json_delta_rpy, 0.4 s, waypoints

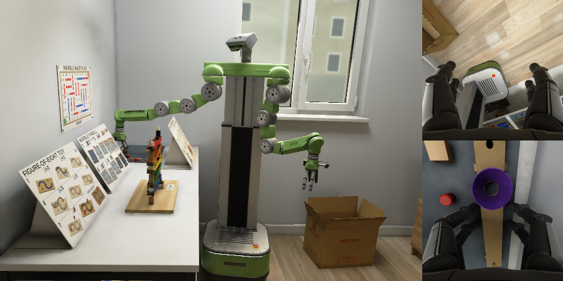R 16 -823 785, 6 -8 -100, 13 -99 8, 52, tips 18 -34 147, 18 34 147, -18 33 147, -18 -34 147. L 245 397 740, 0 0 -100, 91 -41 0, 126, tips 18 74 147, 18 -74 147, -18 -74 147, -18 74 147. Base. Camera 1960 -26 1350, -97 -9 -22, -10 99 4

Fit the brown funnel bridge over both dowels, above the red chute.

{"right": {"position": {"x": 0.2, "y": 0.1, "z": -0.1}, "grip": 0.30, "thumb": {"thumb_x": 0.0, "thumb_y": 7.8, "thumb_z": 0.0}, "index": {"index_x": 0.0, "index_y": -6.9, "index_z": 0.0}, "middle": {"middle_x": 0.0, "middle_y": -7.8, "middle_z": 0.0}, "ring": {"ring_x": 0.0, "ring_y": 6.9, "ring_z": 0.0}}, "left": {"position": {"x": 0.1, "y": 0.0, "z": -0.1}}, "base": {"forward": 0.0, "left": -0.1, "turn_left": 0.0}}
